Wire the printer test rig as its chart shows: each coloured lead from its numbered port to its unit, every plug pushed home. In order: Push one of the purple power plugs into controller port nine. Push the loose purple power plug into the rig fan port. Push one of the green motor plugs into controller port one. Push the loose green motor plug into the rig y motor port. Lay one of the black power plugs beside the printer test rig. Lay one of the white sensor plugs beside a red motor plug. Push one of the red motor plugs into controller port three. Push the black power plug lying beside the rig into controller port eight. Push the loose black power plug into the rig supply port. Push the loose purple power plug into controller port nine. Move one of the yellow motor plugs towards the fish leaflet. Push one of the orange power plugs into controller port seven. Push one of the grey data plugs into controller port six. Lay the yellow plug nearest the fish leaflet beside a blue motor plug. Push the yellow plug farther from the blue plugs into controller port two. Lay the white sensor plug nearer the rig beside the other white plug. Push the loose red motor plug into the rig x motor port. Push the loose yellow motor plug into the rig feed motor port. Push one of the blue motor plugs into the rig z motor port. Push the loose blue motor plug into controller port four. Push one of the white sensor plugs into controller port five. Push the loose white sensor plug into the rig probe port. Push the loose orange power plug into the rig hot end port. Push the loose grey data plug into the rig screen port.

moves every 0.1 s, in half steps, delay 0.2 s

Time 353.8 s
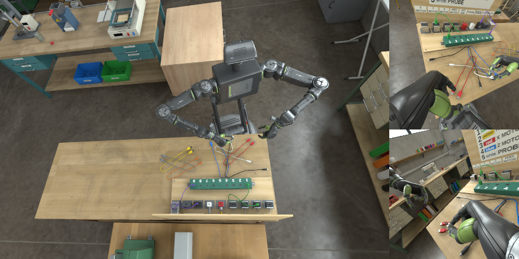C563 R513841398579548537542501409000t516537624i516557626m507545563r490543556l478542551e403784429 L556833406444568547508448585020t514478625i515428625m506457574r490460566l478461560e645785448

L466514528502484449500
L476510519492482451500
Rt502512496i502487495 L483506511483480454500
L487500503476480458500
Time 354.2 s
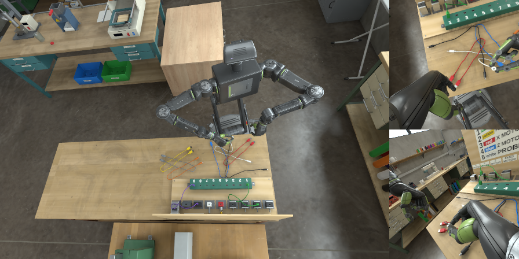C563 R513841398579548537542501409000t516537624i516557626m507545563r490543556l478542551e403784429 L547838412467581548480444580020t514478625i515428625m506457574r490460566l478461560e630776431

L490494498472480466500
L493490496469482471500
L495486495468484477500
L495484495469488483500
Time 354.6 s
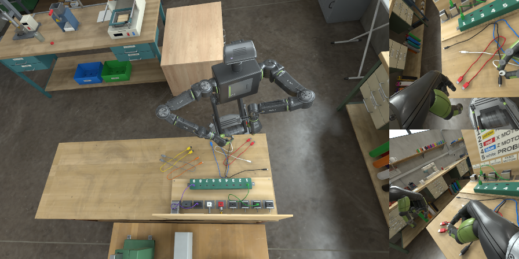C563 R512841398579548537542501409000t516537624i516557625m507545563r490543556l478542551e403784429 L545839412485594532457465583020t514478625i515428625m506457574r490460566l478461560e617770423

L495484493472490488500e454478486
L497488495477492491500e461480490
L496490497483494492500e471484492
L498492500491498496500
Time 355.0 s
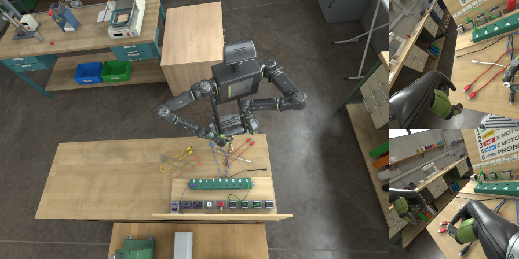C563 R513841398579548537542501409000t516537624i516557625m507545563r490543556l478542551e403784429 L544836408498600506445493583020t514478625i515428625m506457574r490460566l478461560e603764418

hold
L502498502498500500500
hold
hold
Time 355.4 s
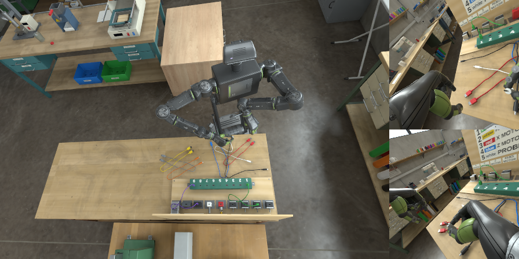C563 R513841398579548537542501409000t516537624i516557625m507545563r490543556l478542551e403784429 L544835408500600500443500582020t514478625i515428625m506457574r490460566l478461560e601763418

hold
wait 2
L505498505
hold
hold
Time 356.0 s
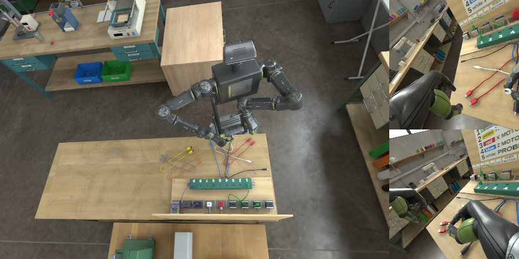C563 R513841398579548537542501409000t516537624i516557625m507545563r490543556l478542551e403784429 L544835408500600500443500582020t514478625i515428625m506457574r490460566l478461560e601763418

hold
L502520502t501498500i500501500
L502542502t501490498i501508498m500500499r500500499l501500499
L500554500t500495500i500505500m500500501r499500500l501500500
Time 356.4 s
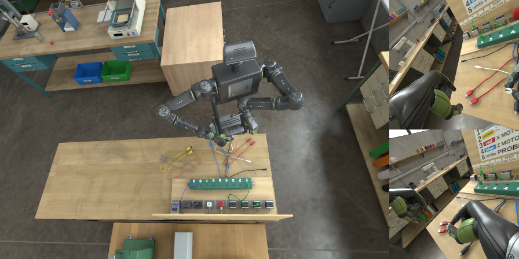C563 R513841398579548537542501409000t516537624i516557625m507545563r490543556l478542551e403784429 L544835408500600500443500582020t515478625i515428625m506457574r490460566l478461560e601763418

L502556500t501491498i501509498m500500499r500500499l500500499
L502556502t500501501i499500501m500500501r500500501l500500501e487536493
L502556502t500493498i500506498m500500499r500500499l500500499e489534494
R501498504 L502556502t499503501i499497501m500500501r500500501l500500501e491534494
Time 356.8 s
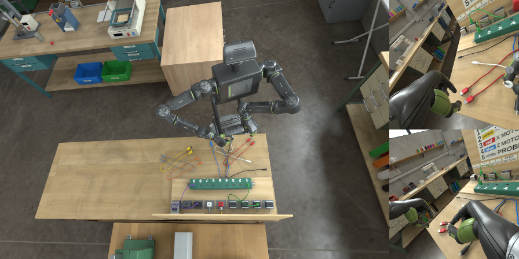C563 R513841398579548537542501409000t516537624i516557625m507545563r490543556l478542551e403784429 L544847408500600500443500582008t516469624i516436624m506457573r490460565l479461559e600770416

L502552502t500503501e489532496
L502532502t500505501
hold
hold
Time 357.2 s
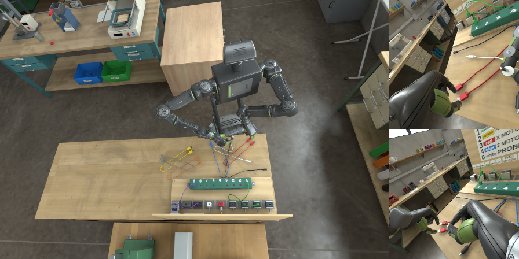C563 R512841398579548537542501409000t516537624i516557625m507545563r490543556l478542551e403784429 L544859408500600500443500582011t515472625i515434625m506457574r490460566l478461560e597778415

hold
L509514494500498500500
L515532487500496500500e518532504
L514536491e519546506
L507532497500498502500e509544506
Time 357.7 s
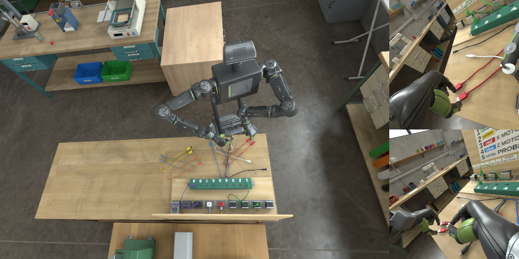C563 R512841398579548537542501409000t516537624i516557625m507545563r490543556l478542551e403784429 L545862407500600500442500582012t515473624i515433625m506457574r490460566l478461560e598781415

L502524502500498502500e503534505
L502518502e501526504
L502508502e502514502
Le500510502
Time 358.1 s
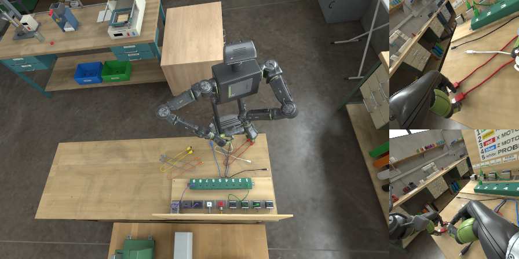C563 R513841398579548537542501409000t516537624i516557625m507545563r490543556l478542551e403784429 L546868406499600500441499581012t515473624i515433625m506457574r490460566l478461560e600788416

hold
hold
L502504502t500495500i500504500
hold
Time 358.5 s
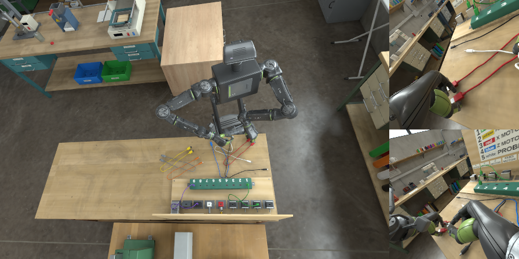C563 R513841398579548537542501409000t516537624i516557625m507545563r490543556l478542551e403784429 L546869406499600500441500581012t515473624i515434625m506457574r490460566l478461560e601790417

Li500505500
Lt500494500i501506500
L501506504i501506500
Lt500496500i501507500
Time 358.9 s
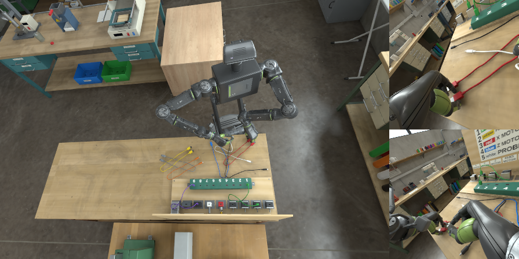C563 R513841398579548537542501409000t516537624i516557625m507545563r490543556l478542551e403784429 L546869405500600499441500581006t515468624i515436626m506457574r490460566l478461560e601790417

Li501508500
Lt500496499i501507498r500500499
Lt501489496i502513495m500500498r500500497l501500498
Lt502483494i504519492m500500497
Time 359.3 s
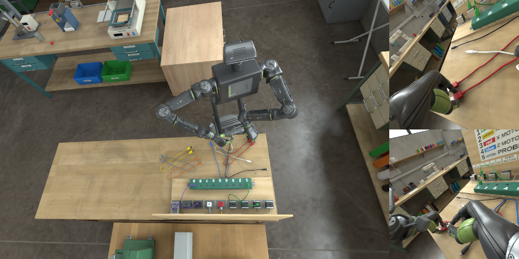C563 R513841398579548537542501409000t516537624i516557625m507545563r490543556l478542551e403784429 L547869405500600499441501581004t515466625i515438627m506457574r490460566l478461560e601790417

L498502508t502483494m500500497r500500497l501499497
L498496508i503520493m500500497r500500497
L499486506i502519493m500500497r500500497l501500497
L502474502m500500497r500500497l500500498
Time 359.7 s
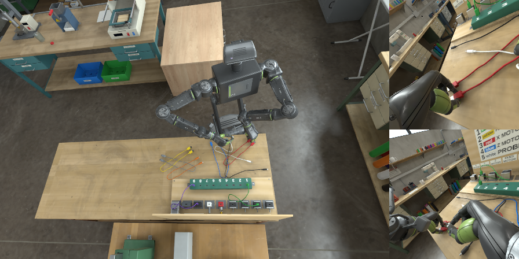C563 R513841398579548537542501409000t516537624i516557625m507545563r490543556l478542551e403784429 L546869406500600500441500581002t515465624i517439626m506457571r490460563l479460557e601790417

L502464502m500500497r500500497l500500498
L502462502t502483494m500500497r500499497l500500498e500474498
L502474502
Lm500500497r500499498l500499498
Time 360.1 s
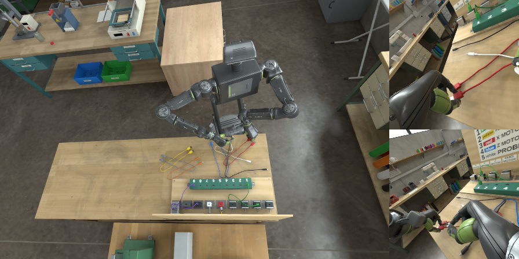C563 R513841398579548537542501409000t516537624i516557625m507545563r490543556l478542551e403784429 L546862406499600500441500581002t515465624i516439626m506457567r490460559l479460554e602786417

hold
hold
L504482493500506500500t503479492i504523491m500499498r500499499l500499499
L508462481500512498500t503478491i504524490
